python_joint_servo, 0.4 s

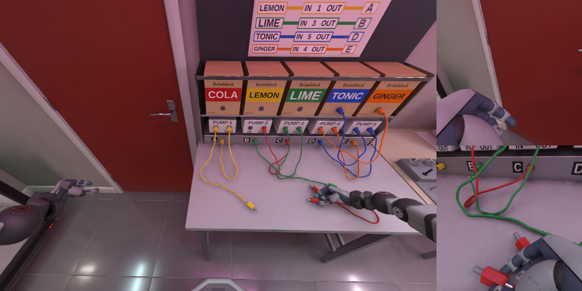R joints 103 77 35 78 6 -41 -42, 444 -414 13, -14 74 -66, 97 -4 -25, 6, tips 13 26 104, 13 53 105, 6 36 62, -8 34 55. L joints 128 112 73 139 70 30 -3, 402 410 189, 53 -37 -77, -57 -82 0, 16, tips 13 -19 104, 13 -60 105, 6 -36 63, -8 -34 55. Torso joints 812. Base. Head 0 45. Camera 134 0 648, 71 0 -71, 0 -100 0
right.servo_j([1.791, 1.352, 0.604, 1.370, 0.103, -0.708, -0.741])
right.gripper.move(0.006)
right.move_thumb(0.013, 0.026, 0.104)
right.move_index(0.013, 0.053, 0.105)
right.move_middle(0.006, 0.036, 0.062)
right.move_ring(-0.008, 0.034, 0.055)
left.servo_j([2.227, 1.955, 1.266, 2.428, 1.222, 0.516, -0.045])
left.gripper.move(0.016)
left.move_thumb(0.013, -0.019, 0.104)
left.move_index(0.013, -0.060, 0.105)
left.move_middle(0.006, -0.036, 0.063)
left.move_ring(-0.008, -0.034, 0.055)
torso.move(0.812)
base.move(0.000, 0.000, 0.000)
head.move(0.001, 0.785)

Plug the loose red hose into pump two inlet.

right.servo_j([1.823, 1.362, 0.594, 1.383, 0.137, -0.703, -0.752])
right.gripper.move(0.000)
right.move_thumb(0.017, 0.059, 0.088)
right.move_index(0.019, 0.022, 0.089)
right.move_middle(0.006, 0.036, 0.057)
right.move_ring(-0.008, 0.034, 0.052)
left.servo_j([2.227, 1.955, 1.266, 2.428, 1.223, 0.516, -0.044])
left.move_index(0.013, -0.059, 0.105)
left.move_middle(0.006, -0.037, 0.062)
left.move_ring(-0.008, -0.034, 0.056)
